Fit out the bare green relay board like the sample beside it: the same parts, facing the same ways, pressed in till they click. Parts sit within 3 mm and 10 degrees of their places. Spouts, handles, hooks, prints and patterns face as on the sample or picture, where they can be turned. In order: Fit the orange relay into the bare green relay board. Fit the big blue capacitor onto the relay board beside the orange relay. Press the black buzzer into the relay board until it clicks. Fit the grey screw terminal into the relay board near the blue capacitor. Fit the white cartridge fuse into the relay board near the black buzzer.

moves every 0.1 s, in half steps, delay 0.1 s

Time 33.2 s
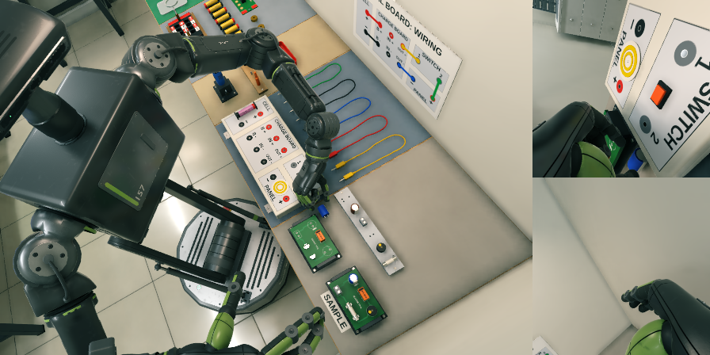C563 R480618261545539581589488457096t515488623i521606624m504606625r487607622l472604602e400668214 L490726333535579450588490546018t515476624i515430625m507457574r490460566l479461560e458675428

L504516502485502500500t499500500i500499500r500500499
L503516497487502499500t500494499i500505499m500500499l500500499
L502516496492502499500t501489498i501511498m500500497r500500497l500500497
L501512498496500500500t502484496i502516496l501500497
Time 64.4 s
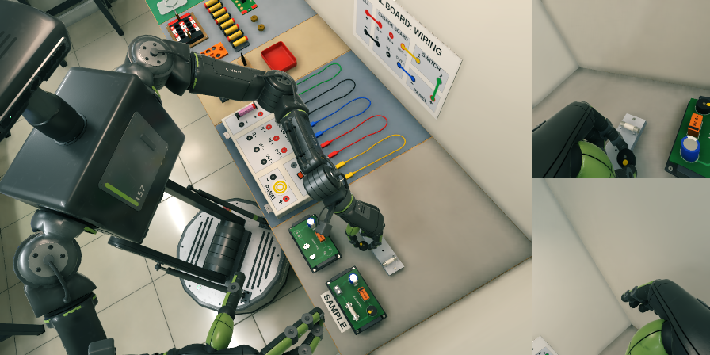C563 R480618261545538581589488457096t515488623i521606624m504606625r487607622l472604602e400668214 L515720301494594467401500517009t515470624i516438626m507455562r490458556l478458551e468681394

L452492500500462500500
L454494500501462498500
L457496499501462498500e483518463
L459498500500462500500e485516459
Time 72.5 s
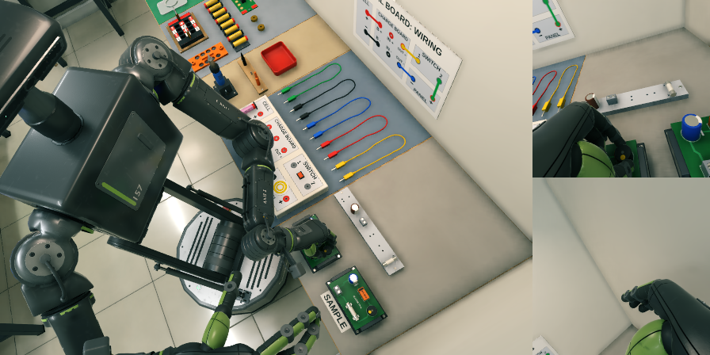C563 R479618261545538581589487457096t515488623i521606624m504606625r487607622l472604602e400668215 L493727300525594476426503432005t515464622i515433625m507455562r490457556l478458550e452695368

L504500502
L502498501
L502496501
hold
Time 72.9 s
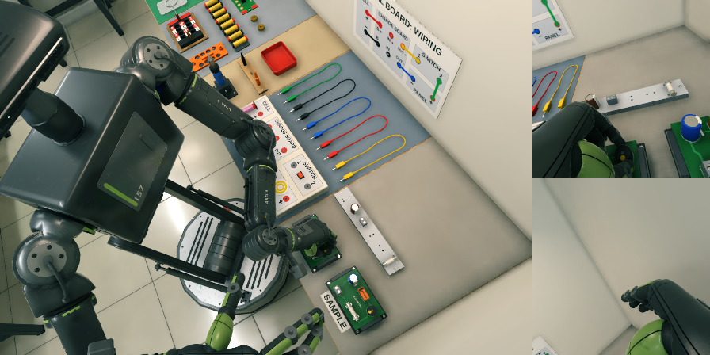C563 R480618261545538581589488457096t515488623i521606624m504606625r487607622l472604602e400668214 L493727300523594477426502433005t515464622i515433625m507455562r490457556l478458550e452694368

hold
Lt505470485i508538483
L499498502t501489496i502514496
L498496504t500501500i500499500
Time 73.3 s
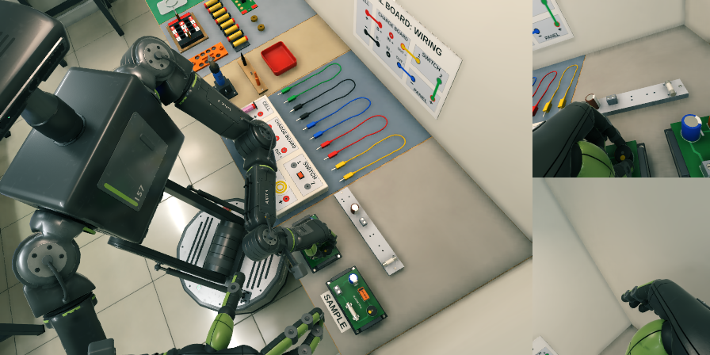C563 R480618261545538581589488457096t515488623i521606624m504606625r487607622l472604602e401668214 L493727300523595477426502433005t515464622i515433625m507455562r490457556l478458550e452694368

L498492504t500502500i500496500
L496484505t500503500i500495500
L495474507
L495468507t500503500m500500501
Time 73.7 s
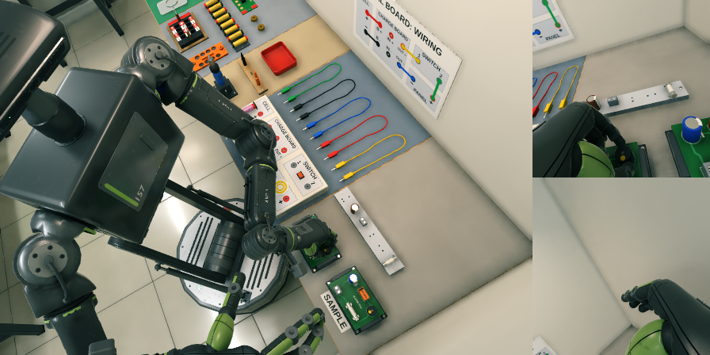C563 R480618261545538581589488457096t515488623i521606624m504606625r487607622l472604602e400668214 L493725300523594477426502433010t514467623i515430625m507455562r490457556l478458550e452694368

L497468503t500507501i500502500m500501505r500501502l500501501
L497472501t501507501m500502507r500502506l501502505e496500490
L499478502m500502508r500502505l501503505e481510488
Lm499500506r500503505l501501506e484510491
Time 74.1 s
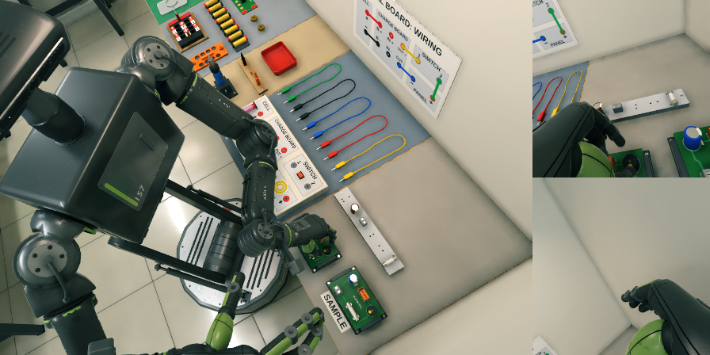C563 R480618261545539581589488457096t515488623i521606624m504606625r487607622l472604602e400668214 L492719300523594477426502433015t514473623i515430625m507456567r490458558l478459552e453694367

Lt500501501m500500502r500502503
Lt500501501m500500502r500501503
Lm500500502l500500502
Li500499500
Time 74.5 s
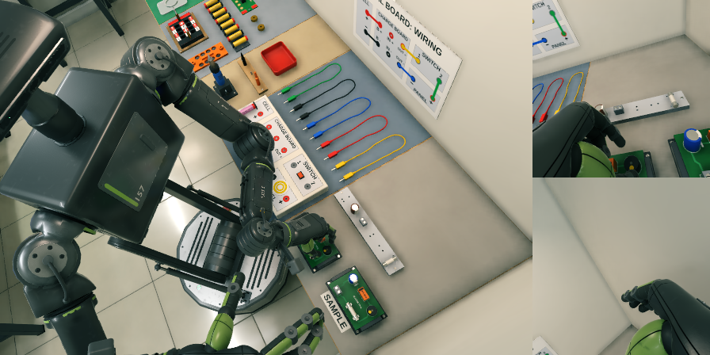C563 R480618261545539581589488457096t515488623i521606624m504606625r487607622l472604602e400668214 L492717300523594477426502433018t515476625i515430625m507457573r490461564l479461558e451695366

Lt515494500i500491501m500501505r500499503
Lt539476492i501465497m498488534r500499519l501502505
Lt550456477i506442484m496444552r496472550l497494528
Lt537442462i510444476m498400528r493421547l487458544
Lt503440455i509462476m500403494r493402516l478424525
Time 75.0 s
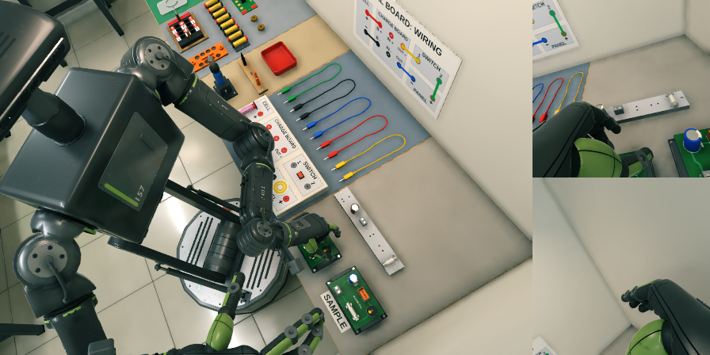C563 R480618261545538581589488457096t515488623i521606624m504606625r487607622l472604602e400668214 L492717300523594477426502433020t553456618i516396623m504445609r490459588l482461568e451695366

Lt486460469i507483485m502442476r497426487l483425497
Lt489483487i503496496m501488491l494462489
Lt496500501i498511511m500507505r500491492l499489492
Lt499514510i491540526m499547521r500519511l500506505
